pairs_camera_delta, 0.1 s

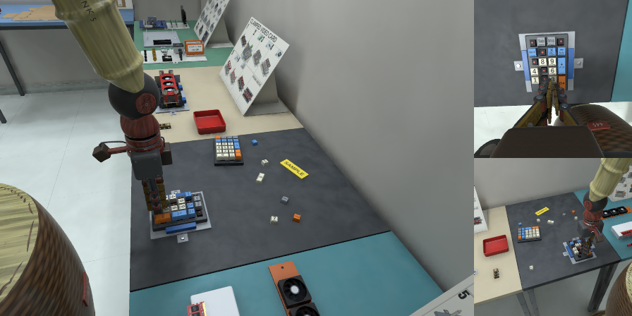R -185 110 646, -4 78 62, 27 61 -74, 3. Camera 552, 5 -78 -62

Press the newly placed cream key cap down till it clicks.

position x=-1 y=+1 z=+1 rotation rx=-0.1 ry=+0.0 rz=+0.0 grip=+25
